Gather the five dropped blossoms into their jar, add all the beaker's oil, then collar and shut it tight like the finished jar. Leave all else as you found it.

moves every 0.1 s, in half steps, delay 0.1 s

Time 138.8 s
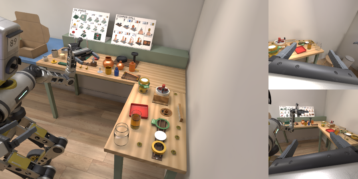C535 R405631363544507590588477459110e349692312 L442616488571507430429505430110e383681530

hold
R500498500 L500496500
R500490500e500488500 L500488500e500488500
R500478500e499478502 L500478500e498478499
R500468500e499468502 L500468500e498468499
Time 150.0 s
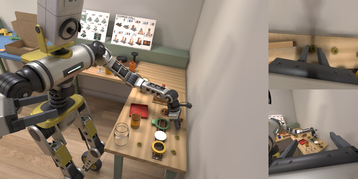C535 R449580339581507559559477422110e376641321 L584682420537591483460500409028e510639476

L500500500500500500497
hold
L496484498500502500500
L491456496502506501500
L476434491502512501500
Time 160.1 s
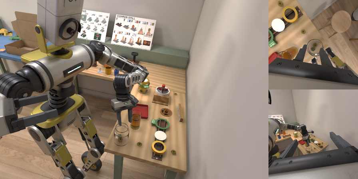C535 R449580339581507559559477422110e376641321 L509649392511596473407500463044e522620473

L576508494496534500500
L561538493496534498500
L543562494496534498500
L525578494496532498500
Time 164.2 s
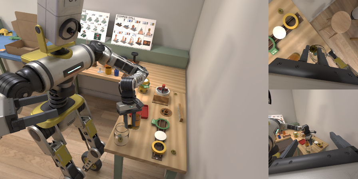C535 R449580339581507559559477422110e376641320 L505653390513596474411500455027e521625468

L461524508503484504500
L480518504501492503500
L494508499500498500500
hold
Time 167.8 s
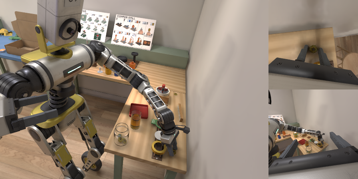C535 R449580339581507559559477422110e376641320 L568682377533592477444500417037e518627454

L500500500498500499497
hold
L500500500500500500497
hold
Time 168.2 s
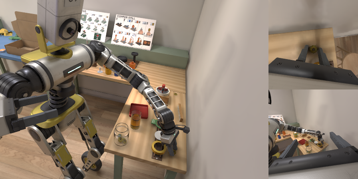C535 R449580339581507559559477422110e376641320 L568682377534591477444500417031e518627454

L500500500500500500497
L500500500
L500500500500500500497
hold
L500496500
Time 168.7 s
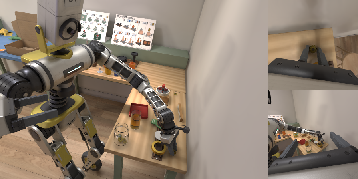C535 R449580339581507559559477422110e376641320 L568682377534591477444500417028e518627454

L495472502502504501500
L486446502501506503500
L465430508503510504500
L443428513505514504500
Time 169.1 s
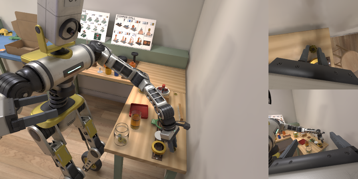C535 R449580339581507559559477422110e376641320 L564672378531592476440500420027e521624458

L425436518503516504500
L413452521503518504500
L405466524505516504500
L400476524506516505500
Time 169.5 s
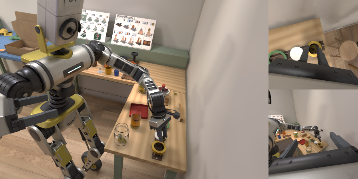C535 R449580339581507559559477422110e376641321 L546660382526593475430500428027e522622466

L399480523505516504500
L397482522505516504500
L398484525505516504500
L399486523504518506500
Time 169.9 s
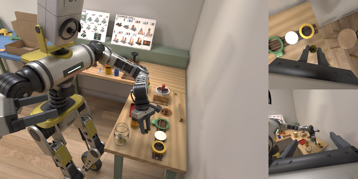C535 R449580339581507559559477422110e376641321 L521656388520595475421501439027e521623470

L399488523504518506500
L400494524505516504500
L418506519505512504500
L443516513503508504500
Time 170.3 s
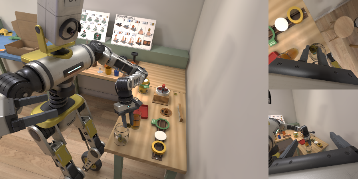C535 R449580339581507559559477422110e376641320 L503655392515596476415500447027e520626469

L471514506
hold
hold
hold
L500500500500500500517
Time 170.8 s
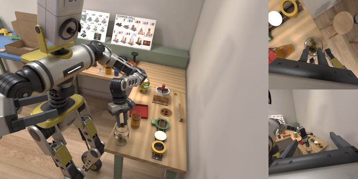C535 R449580339581507559559477422110e376641320 L500657393514596476414500448027e519627469

hold
hold
hold
L508490511500496500500
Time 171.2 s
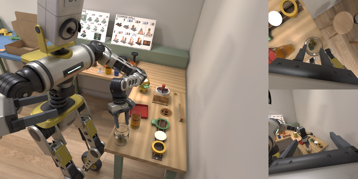C535 R449580339581507559559477422110e376641320 L500657393514596476414500448044e519627469

L524476529500492500500e514470531
L545470550500486500500e516454560
L563476569500478500500e504458586
L570484581501474498500
